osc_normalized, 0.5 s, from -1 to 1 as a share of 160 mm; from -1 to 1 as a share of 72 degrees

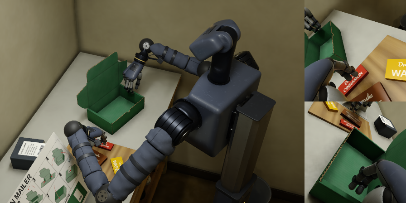R 555 -119 91, -1 4 -100, -2 100 4, 24, tips 15 28 123, 23 67 125, 5 67 125, -10 41 59, -22 40 54. L 423 268 84, 0 0 -100, -13 99 0, 80, tips 15 1 125, 24 -94 126, 6 -94 126, -10 -40 66, -22 -39 59. Base. Camera -499 1075 1486, 45 -58 -68, -76 -64 4

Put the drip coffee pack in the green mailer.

[0.071, -0.301, 0.284, 0.139, 0.243, -0.425, 0.32, 0.000, -0.017, 0.003, 0.006, 0.020, 0.005, 0.002, 0.023, 0.004, -0.004, 0.005, 0.022, -0.002, 0.003, 0.018, 0.000, 0.000, 0.000, 0.000, 0.000, 0.000, -0.67, 0.000, 0.000, 0.000, 0.000, 0.000, 0.000, 0.000, 0.000, 0.000, 0.000, 0.000, 0.000, 0.000, 0.000, 0.000, 0.000, 0.000, 0.000]
